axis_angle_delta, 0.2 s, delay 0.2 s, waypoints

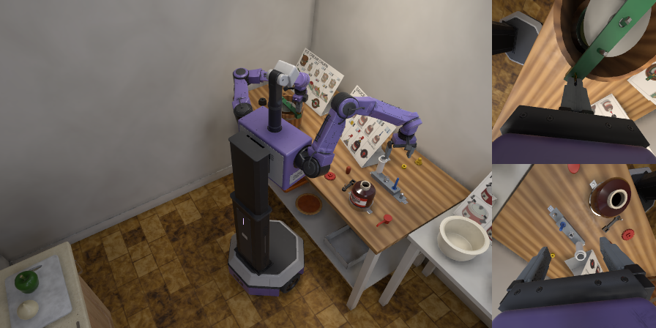R 471 -421 1093, 0 0 -100, -76 64 0, 94. L 466 219 1007, 0 -1 -100, 96 28 0, 3. Base. Camera -827 -896 2335, 42 54 -73, 76 -65 -4

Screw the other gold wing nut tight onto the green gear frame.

right position: -0.1 0.1 0.2; rotation: -0.08 -0.21 -0.97 0.2
left position: -0.1 0.4 0.0; rotation: 0.00 0.00 -1.00 60.1; gripper: 0.0
base: 0.0 0.0 0.0
